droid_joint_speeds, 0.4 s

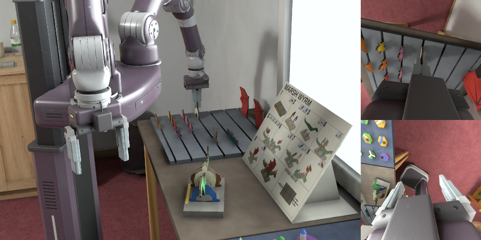R joints 67 9 12 131 0 28 -23, 165 -438 289, 0 0 -100, -71 -71 0, 94. L joints 78 47 48 56 0 28 37, 151 610 54, 0 0 -100, 91 42 0, 4. Torso joints 765. Base. Camera 553 -1306 719, -23 91 -35, 97 23 -4

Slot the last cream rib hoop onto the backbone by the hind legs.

[0.00, 0.00, 0.00, 0.00, 0.00, 0.00, 0.00, 0.00, -0.03, -0.44, 0.05, 0.30, 0.00, 0.09, -0.04, 1.00, 0.000, 0.000, 0.000, 0.000]
